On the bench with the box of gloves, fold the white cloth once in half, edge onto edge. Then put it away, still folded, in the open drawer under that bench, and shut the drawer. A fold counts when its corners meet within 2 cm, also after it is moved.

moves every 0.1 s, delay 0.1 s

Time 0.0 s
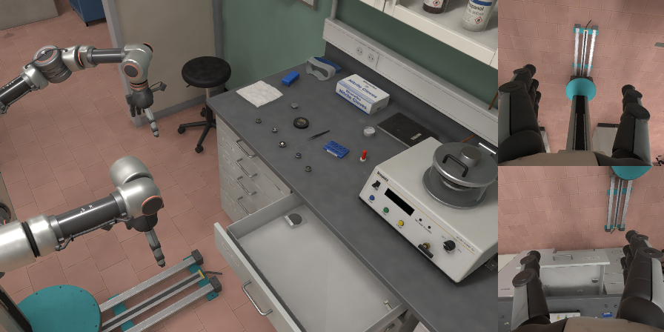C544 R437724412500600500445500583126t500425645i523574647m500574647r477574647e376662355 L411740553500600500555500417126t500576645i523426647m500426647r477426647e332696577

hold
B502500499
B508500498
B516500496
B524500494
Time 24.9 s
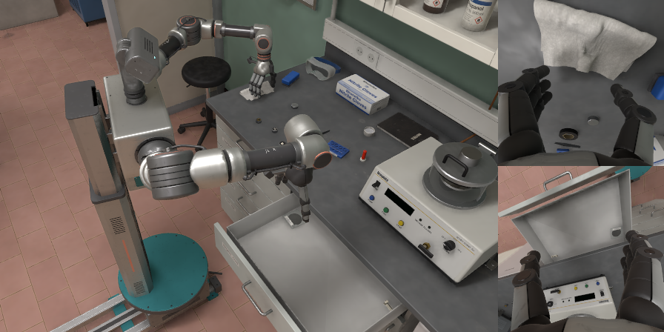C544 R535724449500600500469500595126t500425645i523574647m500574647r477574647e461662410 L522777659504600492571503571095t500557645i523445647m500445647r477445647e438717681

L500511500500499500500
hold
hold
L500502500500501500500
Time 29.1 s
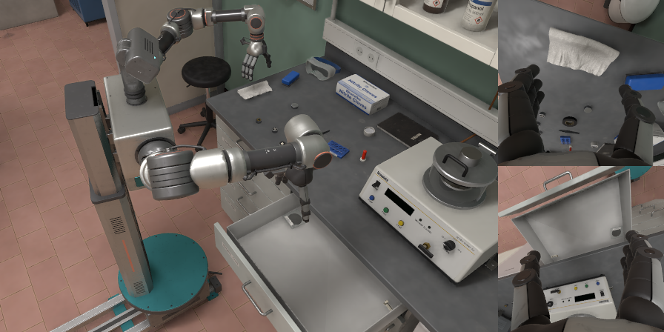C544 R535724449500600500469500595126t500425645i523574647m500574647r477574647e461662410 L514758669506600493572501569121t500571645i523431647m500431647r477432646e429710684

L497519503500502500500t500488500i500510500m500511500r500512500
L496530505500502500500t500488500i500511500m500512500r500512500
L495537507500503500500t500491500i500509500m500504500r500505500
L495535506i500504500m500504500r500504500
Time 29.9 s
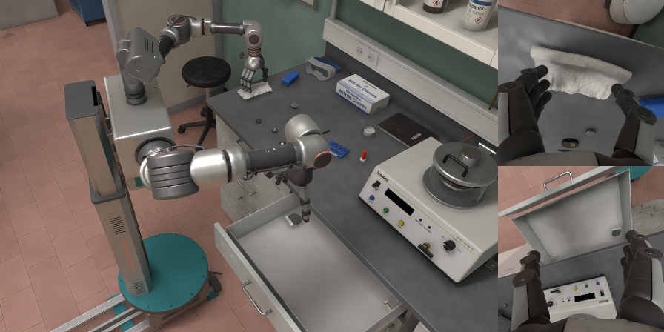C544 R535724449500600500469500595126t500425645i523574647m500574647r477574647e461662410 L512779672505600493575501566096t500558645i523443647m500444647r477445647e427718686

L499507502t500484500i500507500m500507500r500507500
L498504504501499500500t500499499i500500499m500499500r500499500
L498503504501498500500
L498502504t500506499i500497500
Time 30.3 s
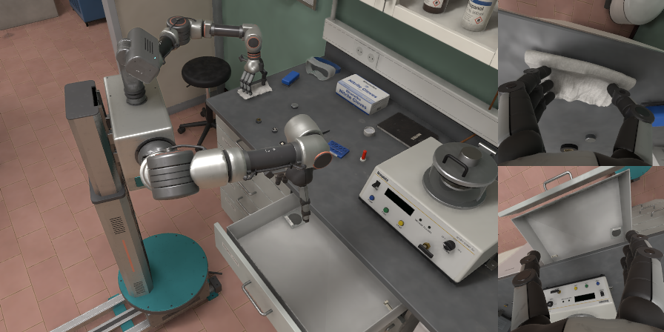C544 R535724449500600500469500595126t500425645i523574647m500574647r477574647e461662410 L511782673505600493575500566083t500550646i523448647m500450647r477450647e426720687

L498502504500499500500
L498501504
L497501504500499500500
L497500504500498500500
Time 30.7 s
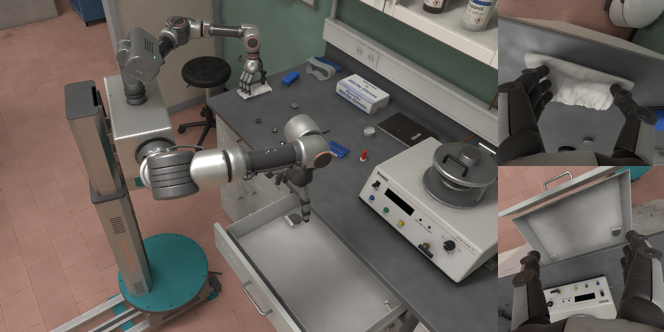C544 R535724449500600500469500595126t500425645i523574647m500574647r477574647e461662410 L511783675505600494574500568092t500556645i523445647m500446647r477446647e425720687

L498500504
hold
L500499501
L500492500
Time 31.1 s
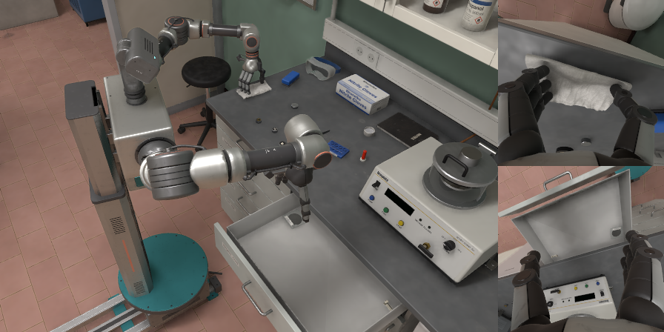C544 R535724449500600500469500595126t500425645i523574647m500574647r477574647e461662410 L510783676506600494572500569092t500556645i523445647m500446647r477446647e424720687

L500483499e499492500
L502473497e501488499
L505466494e505485497
L508463490e509485495
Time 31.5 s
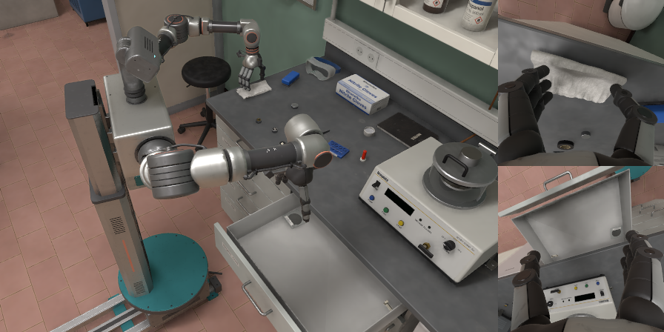C544 R535724449500600500469500595126t500425645i523574647m500574647r477574647e461661410 L510776676506600494572500569092t500556645i523445647m500446647r477446647e424717687

L510463488e511485494
L508470490
L505479493
L503489497
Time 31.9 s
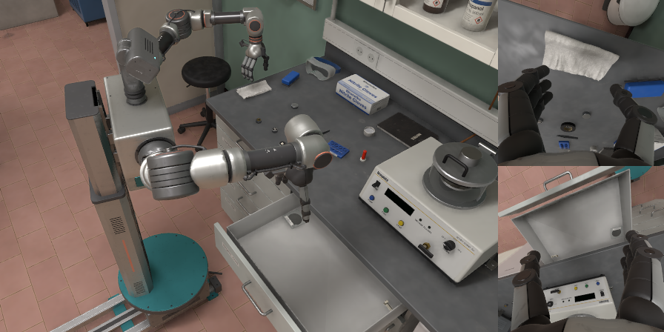C544 R535724448500600500469500595126t500425645i523574647m500574647r477574647e461662410 L513761671506600494572500569092t500556645i523445647m500446647r477446647e428711685

hold
L500500500
hold
L500501500
L498509502500501500500
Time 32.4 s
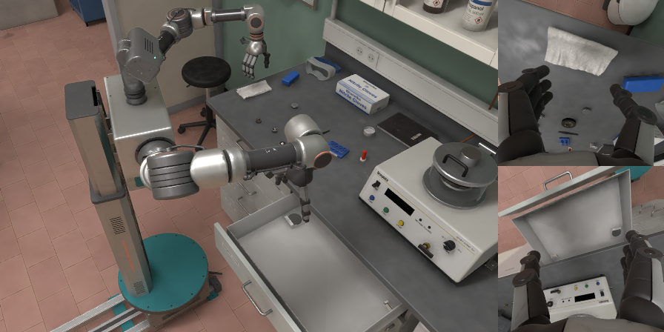C544 R535724449500600500469500595126t500425645i523574647m500574647r477574647e461662410 L514758670506600494572500569092t500556645i523445647m500446647r477446647e429710684

L496519504499502500500
L494530506499504500500
L493537507500505500500
L494536506500504500500
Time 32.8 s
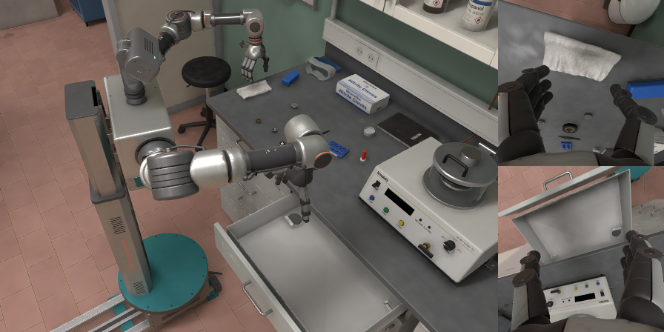C544 R535724449500600500469500595126t500425645i523574647m500574647r477574647e461662410 L513766672505600493575501566092t500556645i523445647m500446647r477446647e427713686

L496530504
L498523503
L499517502
L499511502500499500500
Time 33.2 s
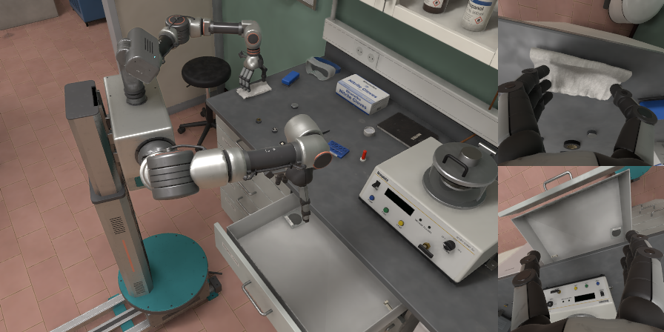C544 R535724449500600500469500595126t500425645i523574647m500574647r477574647e461662410 L511779674505600493577501564092t500556645i523445647m500446647r477446647e425719687

L499505502500498500500
L499503502500498500500
L499502503500498500500
L498501504500497500500
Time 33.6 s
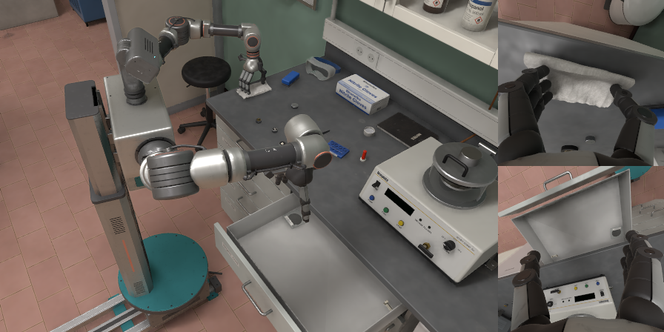C544 R535724449500600500469500595126t500425645i523574647m500574647r477574647e461662410 L510783675505600493576501565092t500556645i523445647m500446647r477446647e425720687

L498501504500497500500
L498501503500498500500
L498500503500498500500
L498500503500497500500
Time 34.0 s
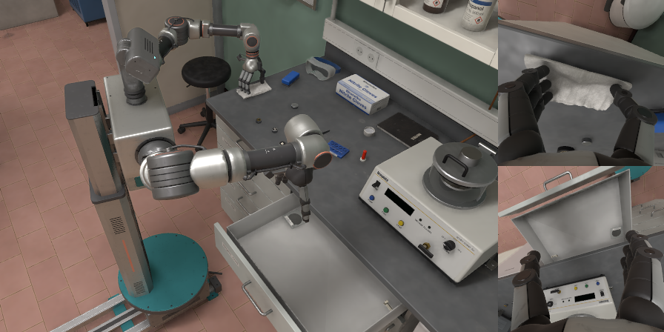C544 R535724449500600500469500595126t500425645i523574647m500574647r477574647e461662410 L510783676505600493573501568092t500556645i523445647m500446647r477446647e424720687

L499500503
L499501502500499500500
L500500501
L500498500
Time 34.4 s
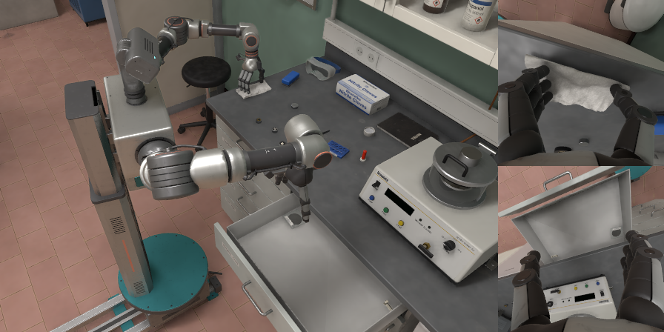C544 R535724449500600500469500595126t500425645i523574647m500574647r477574647e461662410 L509783678506600493571501570092t500556645i523445647m500446647r477446647e423720688

L500495500
L500492500
L500489500e499493500
L500492500
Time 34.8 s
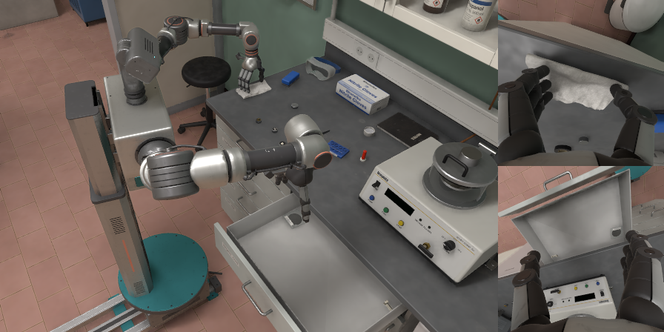C544 R535724449500600500469500595126t500425645i523574647m500574647r477574647e461662410 L509781678506600493571501570092t500556645i523445647m500446647r477446647e423720688

hold
hold
hold
L501492500500501500500t500494500i500502500m500502500r500503500
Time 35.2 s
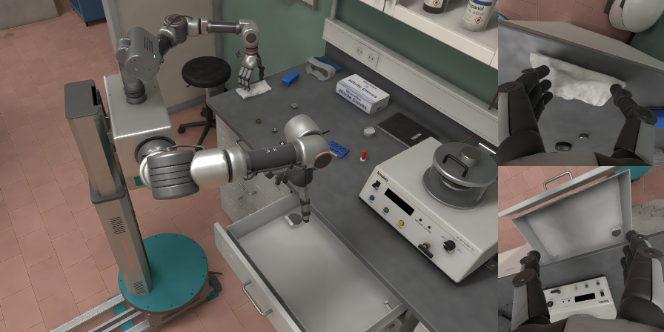C544 R535724449500600500469500595126t500425645i523574647m500574647r477574647e461661410 L509779678506600493571501570092t500556645i523445647m500446647r477446647e423718688

L501484500500504500500t500488500i500508500m500508500r500508500
L501483499501510500500t500486500i500511500m500512500r500512500
L501487499501515500500t500491500i500511500m500512500r500512500
L502490500501517501500i500512500m500512500r500512500
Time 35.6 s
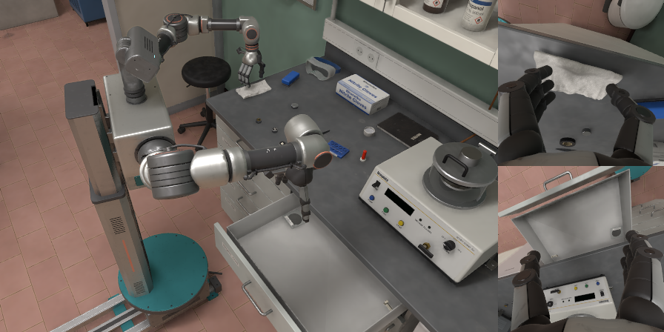C544 R535724449500600500469500595126t500425645i523574647m500574647r477574647e461661410 L509774678505600493576500565077t500547645i523451647m500452647r477453647e423717687

L502493500501517501500t500497500i500512500m500512500r500512500
L502495499501518501500t500496500i500512500m500511500r500511500
L502495499501518500500t500493500i500505500m500505500r500505500
L502494500501517500500t500489500i500505500m500504500r500504500
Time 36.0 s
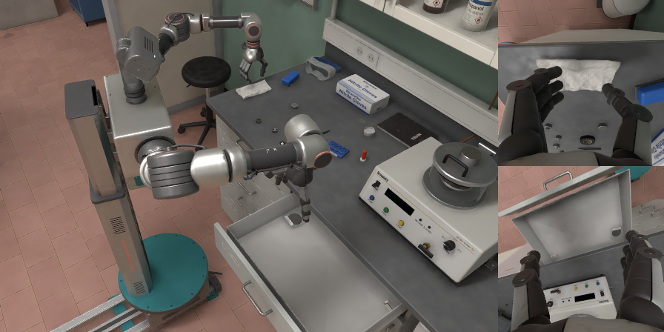C544 R535724449500600500469500595126t500425645i523574647m500574647r477574647e461661410 L510771677502600494590501543059t500542645i523465647m500466647r477466647e426715687

L501494500501517500500t500491499i500505499m500505499r500505499
L502495500501518500500t500499500i500502500m500502500r500502500
L502495499501518501500t500497500i500501500
L502495499501517501500t500489498i500506499m500505499r500505499
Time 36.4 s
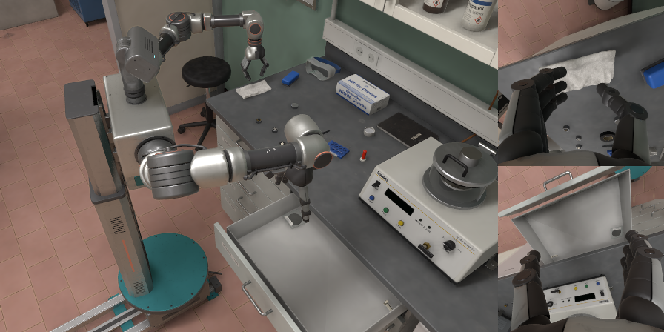C544 R535724449500600500469500595126t500425645i523574647m500574647r477574647e461661410 L511768677501600494599500517045t500534645i523470646m500471646r477471646e427715686

L502495500501517500500t500498500i500501500m500499500r500499500
L502494500501518500500t500499500i500499500m500499500e502495498
L502494500501518500500t500503501e505492497
L502494499501517500500e503496498
